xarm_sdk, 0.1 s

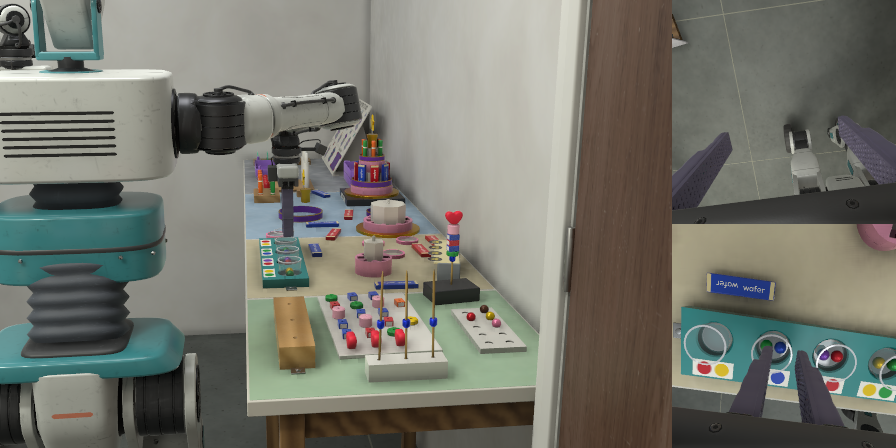R 536 -388 79, 0 0 -100, -100 1 0, 28. L 406 172 311, 0 0 -100, 0 -100 0, 128. Base. Camera -1308 -261 556, 96 -13 -24, -13 -99 0
right.set_servo_cartesian([535.8, -388.4, 78.8, 179.7, -0.2, -90.7])
right.set_gripper_position(185)
left.set_servo_cartesian([406.4, 172.0, 311.4, 179.9, 0.0, 0.1])
left.set_gripper_position(850)
base.move(0.0, 0.0, 0.0)

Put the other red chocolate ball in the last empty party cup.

right.set_servo_cartesian([508.0, -407.8, 90.8, 179.7, -0.7, -90.7])
left.set_servo_cartesian([406.1, 171.8, 311.6, 179.9, 0.0, 0.1])
base.move(0.2, 0.0, 0.0)
